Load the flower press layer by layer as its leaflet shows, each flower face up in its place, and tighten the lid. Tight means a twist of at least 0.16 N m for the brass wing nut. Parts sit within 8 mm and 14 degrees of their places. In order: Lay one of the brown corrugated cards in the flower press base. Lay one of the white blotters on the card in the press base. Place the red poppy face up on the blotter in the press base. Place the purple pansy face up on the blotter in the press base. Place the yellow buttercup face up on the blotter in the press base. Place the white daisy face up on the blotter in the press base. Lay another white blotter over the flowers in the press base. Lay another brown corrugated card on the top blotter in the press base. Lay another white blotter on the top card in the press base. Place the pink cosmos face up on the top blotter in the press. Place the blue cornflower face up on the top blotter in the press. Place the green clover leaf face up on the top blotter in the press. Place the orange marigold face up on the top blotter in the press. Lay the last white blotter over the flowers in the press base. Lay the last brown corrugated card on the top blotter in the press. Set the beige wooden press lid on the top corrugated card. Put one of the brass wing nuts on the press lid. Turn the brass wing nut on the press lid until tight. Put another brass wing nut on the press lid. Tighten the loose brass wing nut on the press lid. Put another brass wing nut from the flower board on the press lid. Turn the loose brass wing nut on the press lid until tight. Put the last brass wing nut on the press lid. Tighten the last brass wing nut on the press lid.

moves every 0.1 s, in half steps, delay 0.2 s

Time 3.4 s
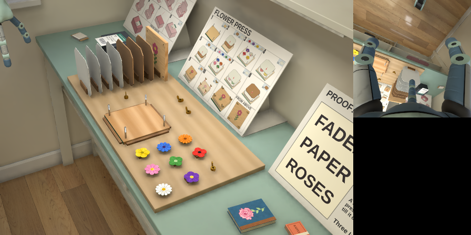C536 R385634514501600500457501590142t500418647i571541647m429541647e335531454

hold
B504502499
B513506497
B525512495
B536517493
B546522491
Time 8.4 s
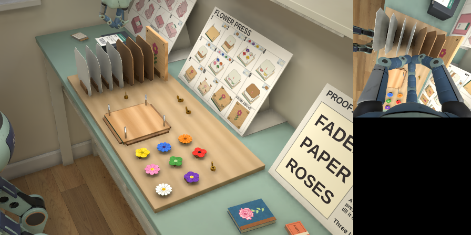C536 R456642577489596525597504525000t500490644i506502643m494502643e400543516

R513518509500532513500
R512520511500534513500
R510520510500532513500
R510520507500532513500
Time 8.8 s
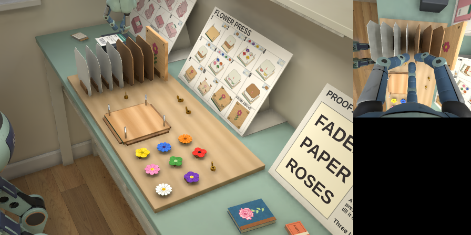C536 R459646580487595528599514500013t500485646i513507646m487507646e405547518

R511520508500532513500
R510522507499532515500
R510522507499532515500
R508522506499532515500
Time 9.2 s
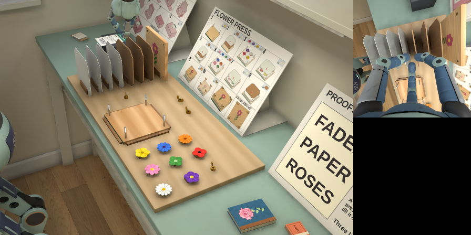C536 R461650582484594531594525476014t500485646i513507646m487507646e409550520

R507520504498528512500
R505516503498520508500
R504510502499512506500
R502504501501506503500
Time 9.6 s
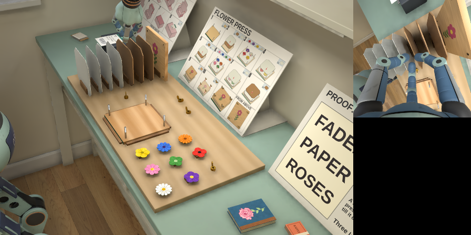C536 R463655583481592533584533457014t500485646i513507646m487507646e412553521

hold
R500500500500500500500
hold
hold
hold
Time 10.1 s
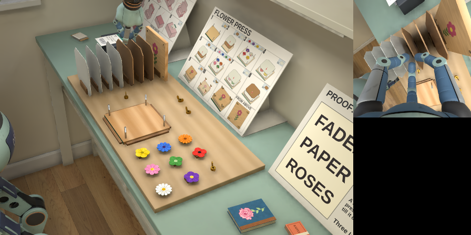C536 R463655583481592534583534455014t500485646i513507646m487507646e413553521

hold
R498512499
R496526498
R496540500
R496544500
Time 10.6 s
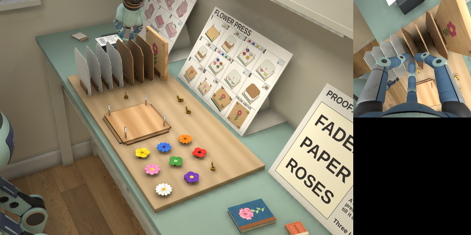C536 R463657583481592534583534455014t500485646i513507646m487507646e413554522

R498534499
R500520500
R500508500
hold
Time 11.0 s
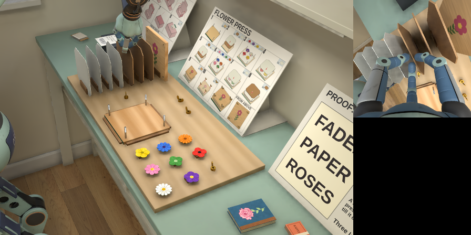C536 R462665583481592534583534455014t500485646i513507646m487507646e416556523

hold
Rt500505500i496498500m504498500
hold
Rt500505500i496498500m504498500
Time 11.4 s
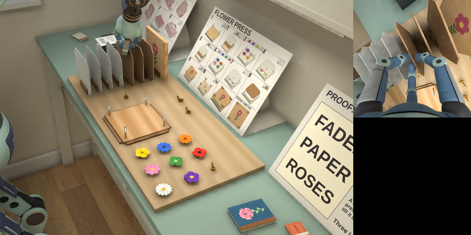C536 R462665583481592534583534455013t500486647i513507647m487507647e416556523

Rt500505500i496497500m505498500
Rt500499500i500500499m505498500
Rt500499500m505497500
Rt500503499i496498499m502499499
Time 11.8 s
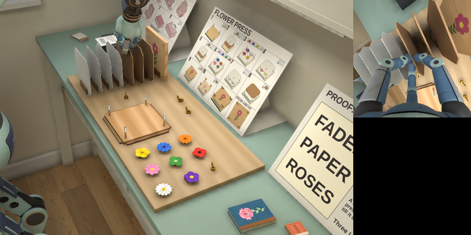C536 R462665583481592534583534455004t500490647i510506647m492504647e416556523

Rt500507498i491495497m506497496
Rt500510496i487493494m509495493
Rt500509495i487492492m511494492
Rm510495493
